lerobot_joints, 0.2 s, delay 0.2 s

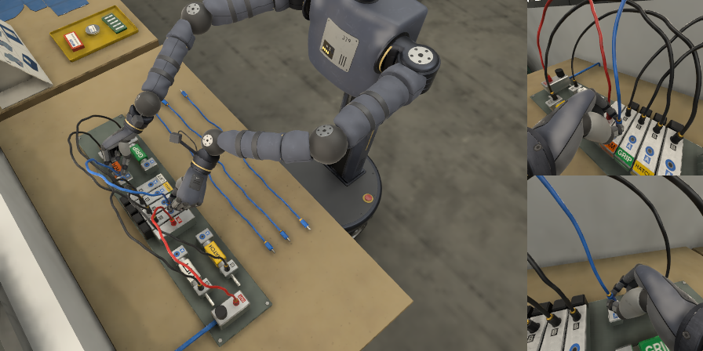R joints 79 28 -98 57 48 -30 101, 799 -185 85, 36 48 -80, 85 -53 6, 1, tips 15 35 124, 16 58 126, 6 45 62, -10 43 56, -22 42 51. L joints 86 7 -109 65 38 -65 145, 740 11 97, 49 -34 -80, -63 -77 -6, 1, tips 16 -35 124, 16 -58 126, 6 -45 62, -10 -43 56, -22 -42 50. Torso joints 669. Base. Camera 906 605 1155, -35 -40 -85, -78 63 2
{"right_j1.pos": 79.5, "right_j2.pos": 27.9, "right_j3.pos": -98.2, "right_j4.pos": 56.5, "right_j5.pos": 47.7, "right_j6.pos": -30.0, "right_j7.pos": 101.4, "right_grip.pos": 1, "right_thumb_x.pos": 15.1, "right_thumb_y.pos": 35.5, "right_thumb_z.pos": 124.2, "right_index_x.pos": 16.4, "right_index_y.pos": 58.2, "right_index_z.pos": 125.8, "right_middle_x.pos": 6.5, "right_middle_y.pos": 44.9, "right_middle_z.pos": 62.3, "right_ring_x.pos": -9.9, "right_ring_y.pos": 43.0, "right_ring_z.pos": 55.5, "right_little_x.pos": -21.9, "right_little_y.pos": 42.0, "right_little_z.pos": 50.6, "left_j1.pos": 86.2, "left_j2.pos": 6.7, "left_j3.pos": -109.4, "left_j4.pos": 65.3, "left_j5.pos": 37.8, "left_j6.pos": -64.5, "left_j7.pos": 144.6, "left_grip.pos": 1, "left_thumb_x.pos": 15.7, "left_thumb_y.pos": -35.1, "left_thumb_z.pos": 124.3, "left_index_x.pos": 15.8, "left_index_y.pos": -57.5, "left_index_z.pos": 125.9, "left_middle_x.pos": 6.5, "left_middle_y.pos": -45.0, "left_middle_z.pos": 62.2, "left_ring_x.pos": -10.3, "left_ring_y.pos": -43.1, "left_ring_z.pos": 55.7, "left_little_x.pos": -22.3, "left_little_y.pos": -42.0, "left_little_z.pos": 50.3, "t1.pos": 669.1, "forward.pos": 0.0, "left.pos": 0.0, "turn_left.pos": 0.0}

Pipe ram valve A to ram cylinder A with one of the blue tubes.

{"right_j1.pos": 78.0, "right_j2.pos": 27.0, "right_j3.pos": -98.0, "right_j4.pos": 55.0, "right_j5.pos": 46.2, "right_j6.pos": -29.1, "right_j7.pos": 102.3, "right_grip.pos": 0, "right_thumb_x.pos": 17.1, "right_thumb_y.pos": 47.9, "right_thumb_z.pos": 120.2, "right_index_x.pos": 17.8, "right_index_y.pos": 46.0, "right_index_z.pos": 121.7, "right_middle_x.pos": 6.4, "right_middle_y.pos": 45.0, "right_middle_z.pos": 62.2, "right_ring_x.pos": -10.1, "right_ring_y.pos": 42.8, "right_ring_z.pos": 55.6, "right_little_x.pos": -21.5, "right_little_y.pos": 41.6, "right_little_z.pos": 51.2, "left_j1.pos": 85.4, "left_j2.pos": 6.0, "left_j3.pos": -110.8, "left_j4.pos": 64.3, "left_j5.pos": 37.4, "left_j6.pos": -63.5, "left_j7.pos": 145.9, "left_grip.pos": 0, "left_thumb_x.pos": 17.7, "left_thumb_y.pos": -48.1, "left_thumb_z.pos": 120.3, "left_index_x.pos": 17.8, "left_index_y.pos": -44.5, "left_index_z.pos": 120.9, "left_middle_x.pos": 6.4, "left_middle_y.pos": -45.0, "left_middle_z.pos": 62.7, "left_ring_x.pos": -10.4, "left_ring_y.pos": -43.3, "left_ring_z.pos": 55.6, "left_little_x.pos": -22.0, "left_little_y.pos": -42.0, "left_little_z.pos": 50.2, "t1.pos": 670.0, "forward.pos": 0.0, "left.pos": 0.0, "turn_left.pos": 0.0}
